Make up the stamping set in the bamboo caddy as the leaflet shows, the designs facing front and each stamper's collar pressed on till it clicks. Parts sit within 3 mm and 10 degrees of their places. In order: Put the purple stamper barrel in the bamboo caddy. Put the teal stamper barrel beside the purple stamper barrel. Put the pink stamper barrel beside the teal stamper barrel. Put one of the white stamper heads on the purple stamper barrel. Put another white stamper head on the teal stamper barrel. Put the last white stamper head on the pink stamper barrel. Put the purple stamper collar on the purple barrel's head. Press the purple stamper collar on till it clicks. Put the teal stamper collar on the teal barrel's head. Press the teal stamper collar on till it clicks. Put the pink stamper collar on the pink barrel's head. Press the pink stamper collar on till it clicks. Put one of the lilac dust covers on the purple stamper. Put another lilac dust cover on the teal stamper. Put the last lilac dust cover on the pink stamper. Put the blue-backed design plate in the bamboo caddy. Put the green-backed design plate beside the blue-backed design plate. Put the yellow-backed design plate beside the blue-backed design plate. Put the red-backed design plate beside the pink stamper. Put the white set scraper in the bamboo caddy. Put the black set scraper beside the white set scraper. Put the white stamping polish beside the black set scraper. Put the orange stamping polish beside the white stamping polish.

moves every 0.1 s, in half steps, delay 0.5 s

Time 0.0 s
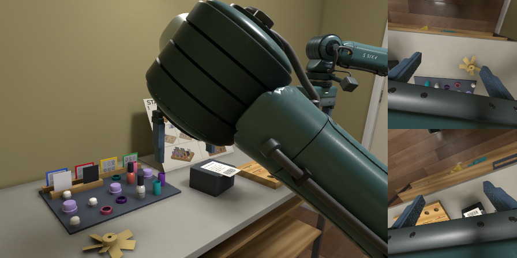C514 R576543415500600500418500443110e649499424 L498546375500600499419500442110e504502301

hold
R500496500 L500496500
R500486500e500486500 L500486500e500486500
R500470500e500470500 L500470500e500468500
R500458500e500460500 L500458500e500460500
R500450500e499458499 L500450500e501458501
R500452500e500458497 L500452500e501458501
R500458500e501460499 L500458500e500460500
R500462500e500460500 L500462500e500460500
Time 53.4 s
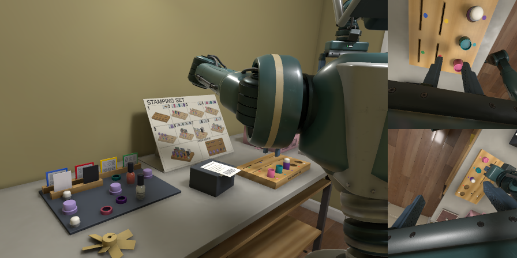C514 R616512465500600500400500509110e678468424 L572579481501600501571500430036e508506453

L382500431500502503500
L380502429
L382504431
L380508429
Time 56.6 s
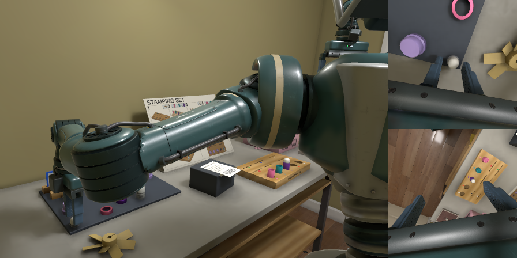C514 R616512465500600500400500509110e678468424 L431598396500600500571500429036e474534334

hold
hold
hold
hold
L504488501
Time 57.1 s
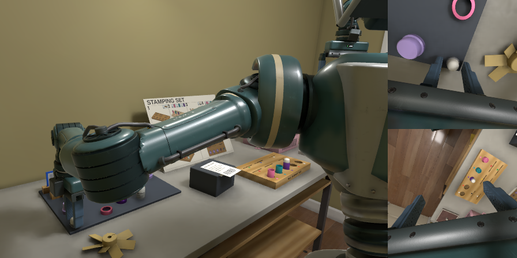C514 R616512465500600500400500509110e678468424 L431599396500600500571500430036e474534334

L507468504
L522462512e501492496
L543466524e503500497
L566474540
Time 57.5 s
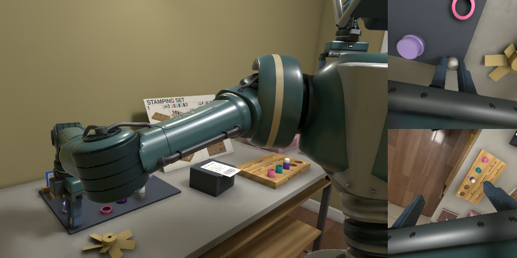C514 R616512465500600500400500509110e678468424 L431599396500600500571500430019e474534334

L591476555e493498507
L604476561e486502517
L610476564e478500529
L610476564e470500543
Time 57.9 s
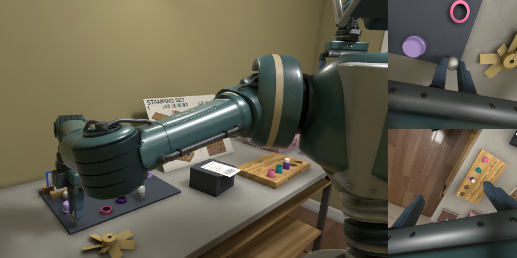C514 R616512465500600500400500509110e678468424 L435592398500600500571500430019e474532333

L611476565e464500559
L611476565e459496574
L613476567501500499500e455484592
L613474567e456476612
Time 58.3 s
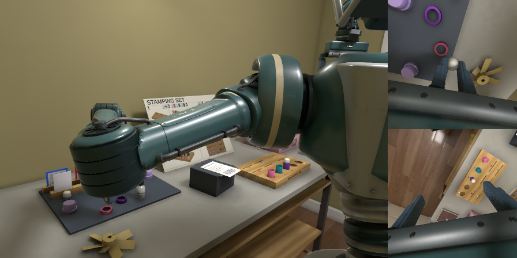C514 R616512465500600500400500509110e678468424 L455587410499600500571500430019e471532337

L611474565
L611476565
L614476565
L616476567
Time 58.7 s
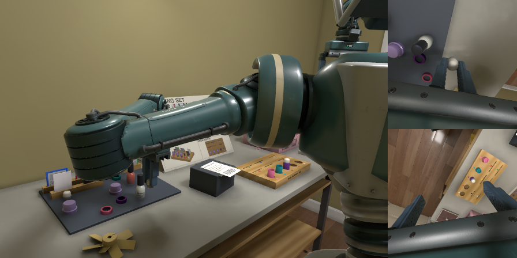C514 R616512465500600500400500509110e678468424 L480582424499600500571500430019e462530354

L614482568
L614488568e555434652
L614494568501500496500
L614498568
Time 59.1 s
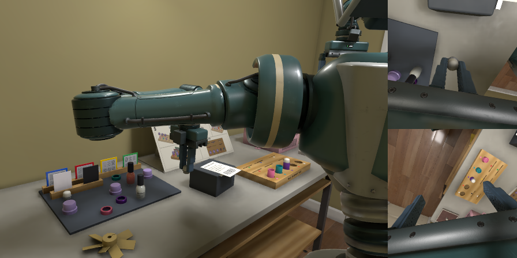C514 R616512465500600500400500509110e678468424 L504576438499600500571501430019e456519385

L617502568
L617508568
L614514568
L614520568
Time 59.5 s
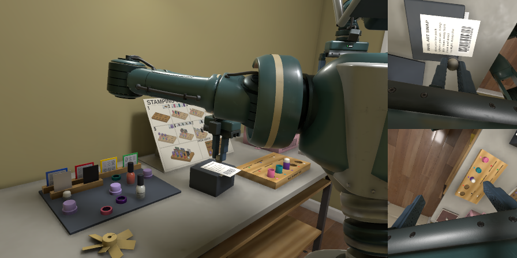C514 R616512465500600500400500509110e677468424 L529573452499600499571501430019e467505419

L613522567e616508567
L605522563
L587522554
L561526538
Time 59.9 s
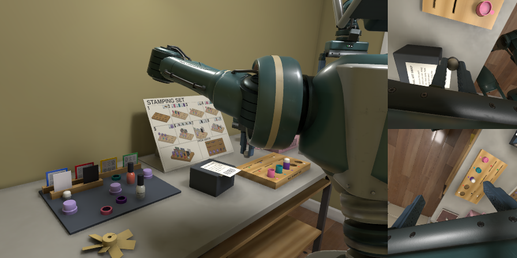C514 R616512465500600500400500509110e677468424 L554574467499600499571500430019e489502443

L535532524
L516530515
hold
hold
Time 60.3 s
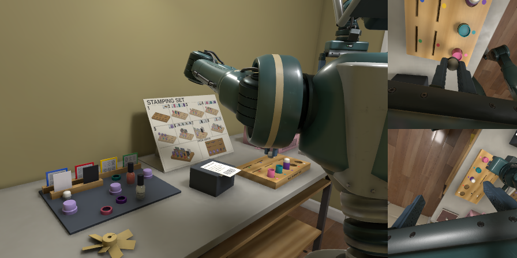C514 R616512465500600500400500509110e678468424 L577579480499600499571500430019e512505455

hold
L500502500
L500504500
L499508501
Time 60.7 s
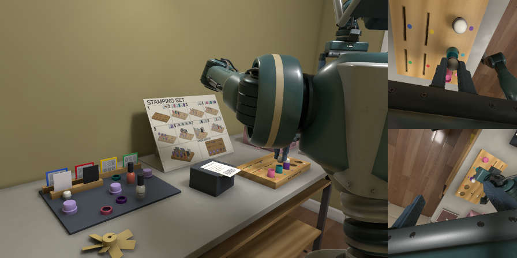C514 R616512465500600500400500509110e678468424 L584585484500600500571500430019e517508456

L499510501
L500512500
L500512500
L500510500
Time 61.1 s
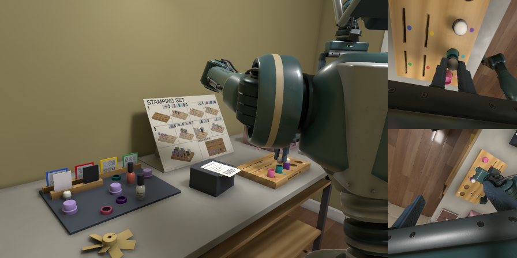C514 R616512465500600500400500509110e678468424 L584585484500600500571500430019e517508456

L500510500
L500512500
L500512500
L500508500
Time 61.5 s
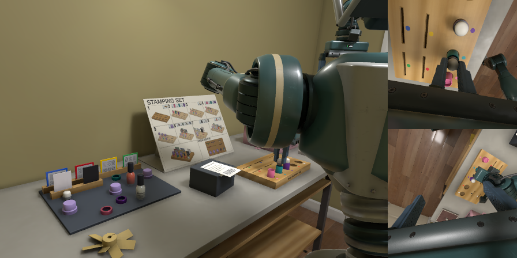C514 R616512465500600500400500509110e678468424 L584588484500600500571500430019e518510457

L500500500
hold
hold
hold
